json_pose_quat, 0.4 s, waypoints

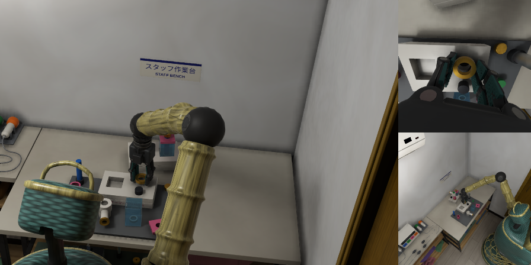R 757 -143 89, 0 0 -100, -33 -94 0, 44. Camera -860 -258 1481, 81 -4 -59, 1 -100 7
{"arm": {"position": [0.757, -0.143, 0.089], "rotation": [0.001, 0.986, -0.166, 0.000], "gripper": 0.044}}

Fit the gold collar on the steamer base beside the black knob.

{"arm": {"position": [0.757, -0.142, 0.079], "gripper": 0.038}}
